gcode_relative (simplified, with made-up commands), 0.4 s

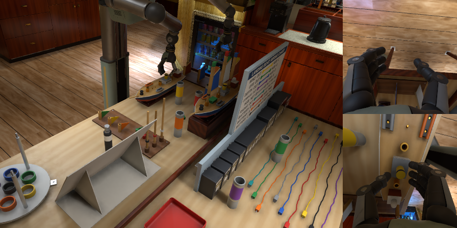R 372 -48 962, -5 -7 -100, -99 -13 6, 40, tips 0 -29 145, 23 28 146, 0 28 147, -23 28 147. L 536 539 974, -1 5 -100, 99 -12 -1, 63, tips 0 41 145, 23 -40 146, 0 -40 147, -23 -39 146. Base. Camera 1154 -1395 1726, -39 72 -57, 85 52 7

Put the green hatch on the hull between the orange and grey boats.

T1 G91 G1 X-0.6 Y0.0 Z13.1 A0.0 B0.0 C0.0 S39.5
T2 G91 G1 X0.0 Y0.0 Z0.0 A0.0 B0.0 C0.0 S63.5
